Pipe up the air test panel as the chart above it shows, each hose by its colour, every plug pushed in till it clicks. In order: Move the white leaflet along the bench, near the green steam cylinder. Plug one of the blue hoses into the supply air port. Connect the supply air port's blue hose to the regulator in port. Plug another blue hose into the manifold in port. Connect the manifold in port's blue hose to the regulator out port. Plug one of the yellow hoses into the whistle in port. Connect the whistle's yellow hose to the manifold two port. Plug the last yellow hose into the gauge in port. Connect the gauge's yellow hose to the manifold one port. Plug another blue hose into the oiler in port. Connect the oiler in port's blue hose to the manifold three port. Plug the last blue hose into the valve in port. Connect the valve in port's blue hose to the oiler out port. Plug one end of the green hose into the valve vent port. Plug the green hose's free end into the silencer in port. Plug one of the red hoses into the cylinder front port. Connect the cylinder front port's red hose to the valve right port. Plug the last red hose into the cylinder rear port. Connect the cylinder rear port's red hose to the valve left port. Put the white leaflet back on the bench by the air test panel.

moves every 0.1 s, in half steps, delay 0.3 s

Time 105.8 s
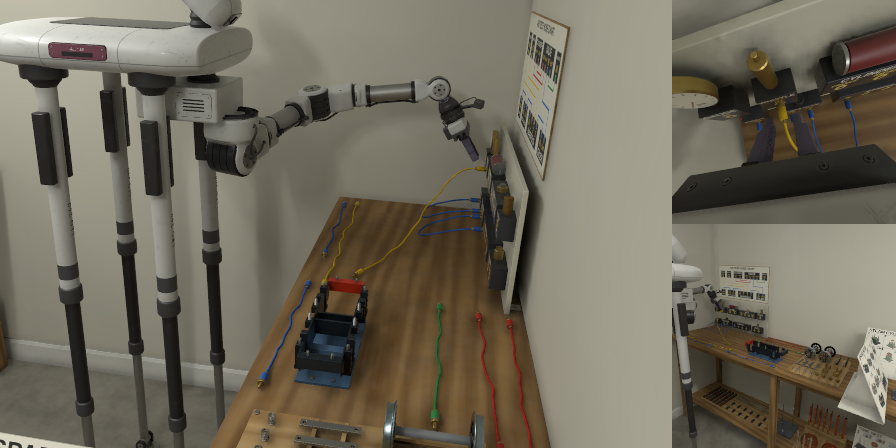C522 R605626700554583487476501403025e485593709

R426494415499554498500
R424500414497554500500
R423506415497556500500
R423514415497556500500
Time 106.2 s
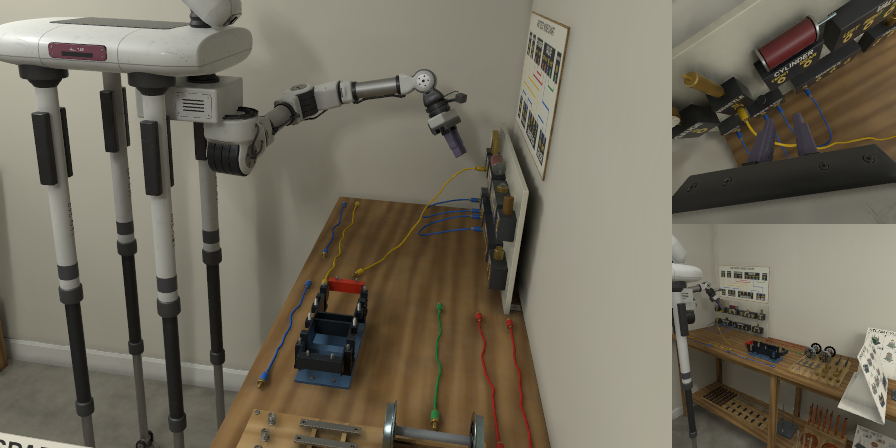C522 R590622684547582468443501418025e476596714

R421522416496556501500
R422528418496556501500
R425534421496556501500
R426540423496556501500
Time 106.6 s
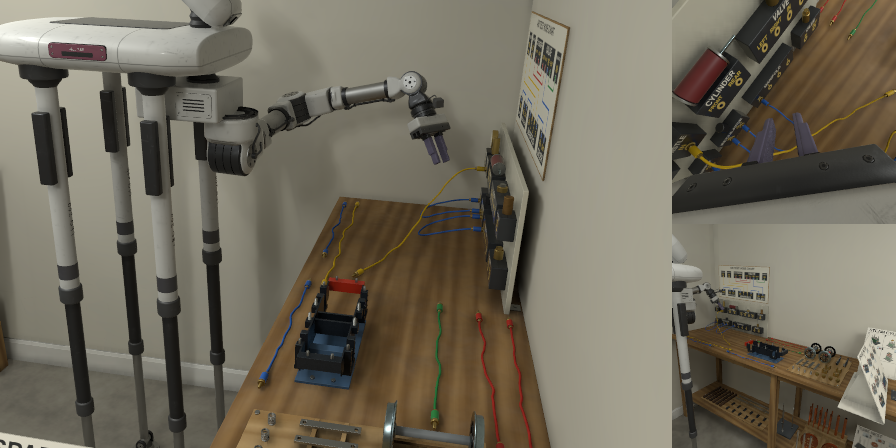C522 R571625664529581449413501451025e472603717

R427546424496556501500
R426550427496554501500
R426554430497554502500
R428558433497554502500
